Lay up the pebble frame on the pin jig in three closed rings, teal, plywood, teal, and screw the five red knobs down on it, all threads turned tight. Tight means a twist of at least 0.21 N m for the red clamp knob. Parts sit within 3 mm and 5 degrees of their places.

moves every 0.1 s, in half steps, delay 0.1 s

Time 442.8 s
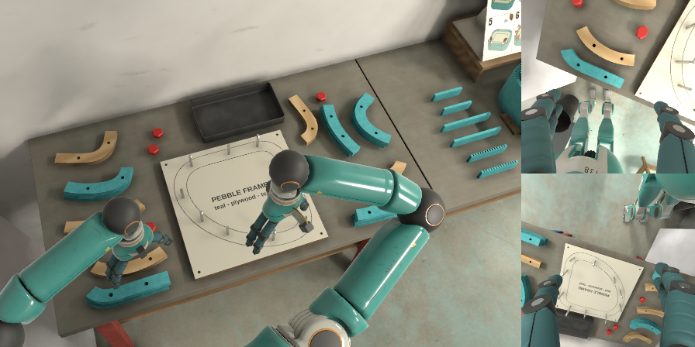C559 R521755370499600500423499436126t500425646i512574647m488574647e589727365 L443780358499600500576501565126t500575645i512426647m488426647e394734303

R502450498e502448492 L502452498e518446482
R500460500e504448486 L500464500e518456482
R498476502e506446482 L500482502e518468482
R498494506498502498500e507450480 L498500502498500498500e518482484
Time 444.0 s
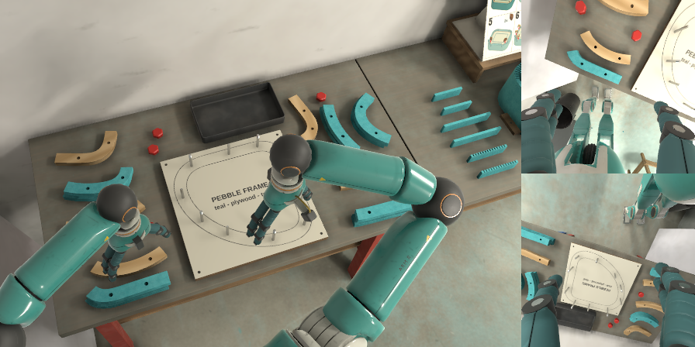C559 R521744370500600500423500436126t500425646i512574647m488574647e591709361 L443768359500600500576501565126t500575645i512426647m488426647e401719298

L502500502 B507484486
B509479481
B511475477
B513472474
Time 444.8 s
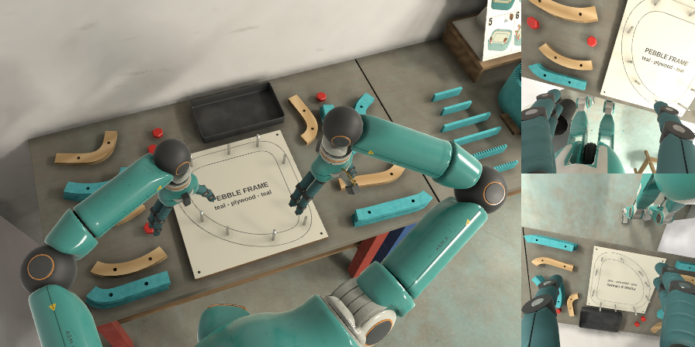C559 R545744386500600500416500446126t500425646i512574647m488574647e613709368 L466769384500600500584501555126t500575645i512426647m488426647e416719329

R500500500 B516463467
B515463467
B515465467
B514467469
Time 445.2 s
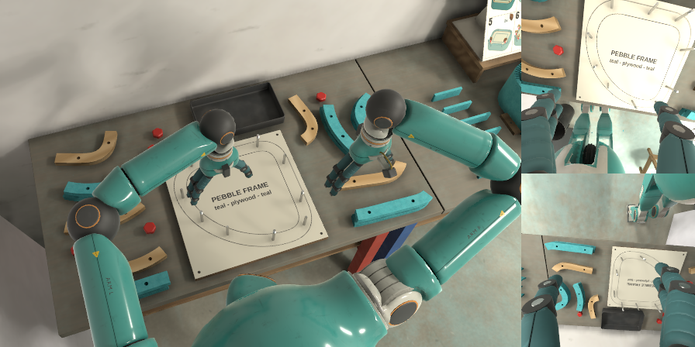C559 R568744397500600500410500456126t500425646i512574647m488574647e631709371 L489769404499600500589501545126t500575645i512426647m488426647e432719353

B513469472
B512472475
B511476478
B509480481
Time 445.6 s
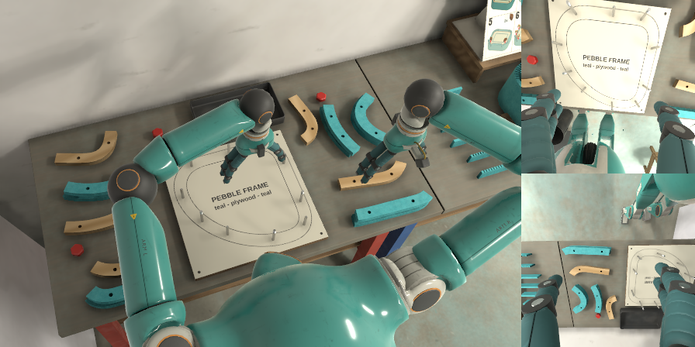C559 R586744403499600500407499464126t500425646i512574647m488574647e647709372 L508768417499600500593501537126t500575645i512426647m488426647e447719372

B507484485
B505489490
B503494495
hold
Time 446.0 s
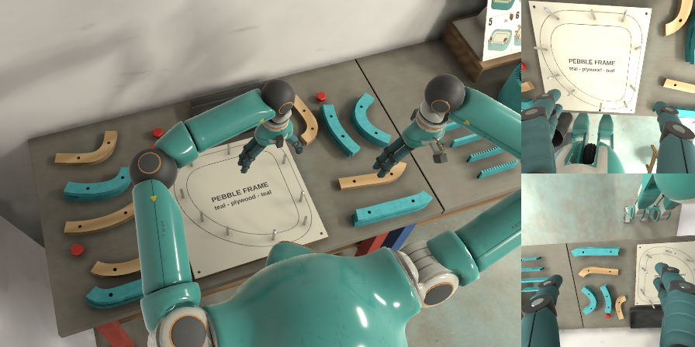C559 R595744406499600500405499468126t500425646i512574647m488574647e656709372 L517768423499600500594501533126t500575645i512426647m488426647e456719381

hold
hold
hold
hold
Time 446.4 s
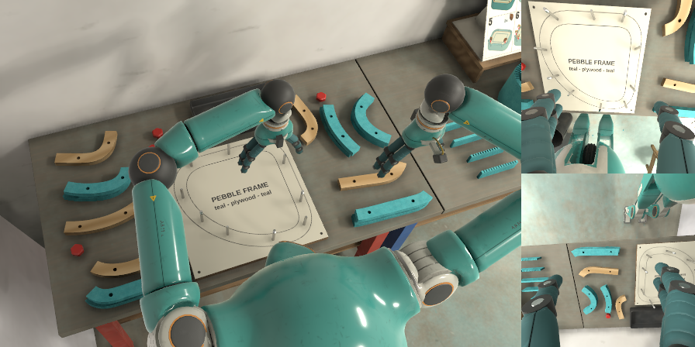C559 R594744406500600500405500468126t500425646i512574647m488574647e656709372 L517768423499600500594501533126t500575645i512426647m488426647e456719382

hold
hold
R504518502500488500500t500503500i500497500m500497500 L480508483500490500500t500497500i500504500m500504500
R508540508500474500500t500512500i500489500m500489500 L457516467500478498500t500488500i500512500m500512500
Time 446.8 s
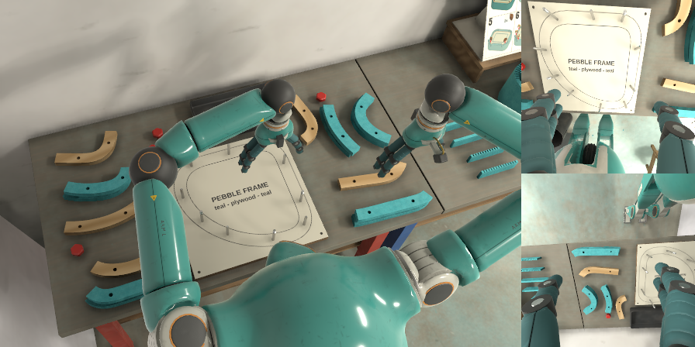C559 R595744406500600500406500467126t500425646i512574647m488574647e656709372 L517769422499600500594501534126t500575645i512426647m488426647e456719382

R512560512500460500500i500488500m500488500 L433526450500466498500t500488500i500512500m500512500
R516576514500448498500t500510499i500489499m500489499 L418530438500458500500t500490500i500511500m500511500
R518586516500442498500t500507499i500490499m500490499 L410534432500454500500t500493500i500511500m500511500
R518590516500440500500t500506500i500489500m500489500 L406536429498452500500t500494500i500511500m500511500
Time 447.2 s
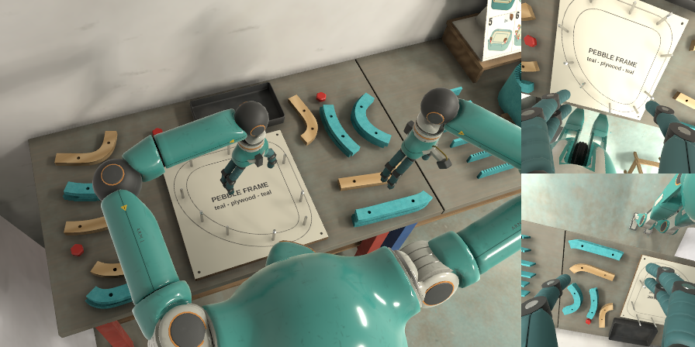C559 R598759409500600500422500437104t500438646i512559647m488559647e659715371 L501775411500600501581500558104t500562646i512441647m488441647e439722376

R518590516498438500500t500506500i500488500m500488500 L406536427498452500500t500494500i500511500m500511500
R518590516500438500500t500506500i500487500m500487500 L406536427498452500500t500494500i500511500m500511500
R520590517500438500500t500508500i500488500m500488500 L406536427498452500500t500493500i500511500m500511500
R518590516500438500500t500508500i500488500m500488500 L406538429498452500500t500492500i500511500m500511500
